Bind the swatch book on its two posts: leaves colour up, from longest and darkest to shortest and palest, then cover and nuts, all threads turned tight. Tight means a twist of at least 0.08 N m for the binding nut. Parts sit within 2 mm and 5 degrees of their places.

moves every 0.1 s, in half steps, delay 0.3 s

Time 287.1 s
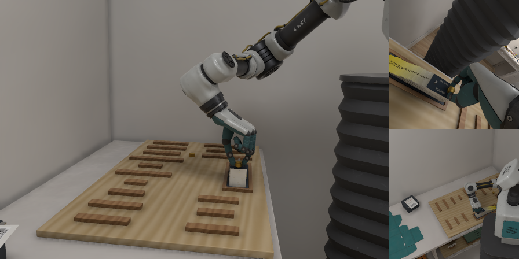C511 R531564469502600500599498486005t513532625i517560626m506545570r490542562l479541556e554501528

Rt497497499i502503499
Rt491500500i508500500
Rt487504500i512496500
Rt488507500i512494500
Rt495509500i505492499
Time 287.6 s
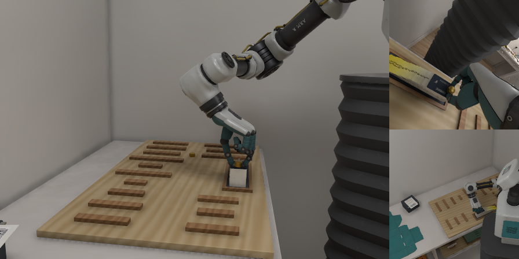C511 R531564469502600500599498486012t514528624i517565625m507545570r490542562l479541556e554501528

Rt504512499i497489497
Rt511515498i493485496
Rt514510498
Ri495489496
Rt514510498i495489495
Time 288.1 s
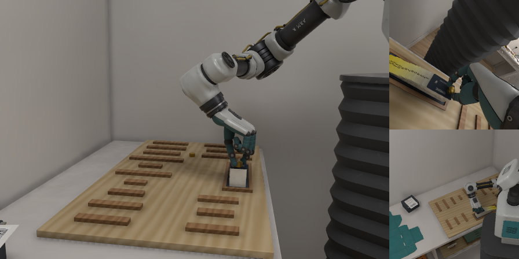C511 R531564469502600500599498486000t503537624i527556625m506545570r490542562l479541556e554501528

Rt513512496i495488494
Ri495487494
Rt512514495i495486494
Rt512516494i495485494
hold
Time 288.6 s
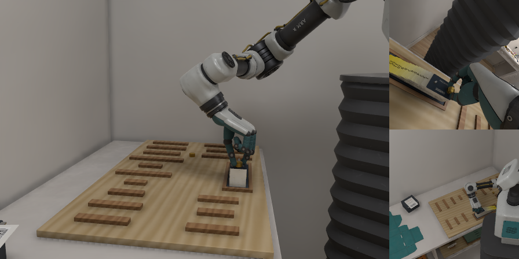C511 R531564469502600500599498486002t508535625i524558626m506545570r490542562l479541556e554501528

Rt510518493
Rt503501499i498501500
Rt502498499i498503500
Rt502496500i499505500
Rt500497500i501504500
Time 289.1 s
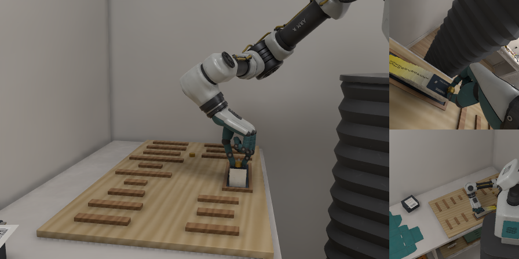C511 R531564469502600500599498486006t515532625i516560626m506545570r490542562l479541556e554501528

Rt494499500i506502500
Rt488503500i511498500
Rt486506500i512494500
Rt491508500i508493499
Rt500510499i500490498
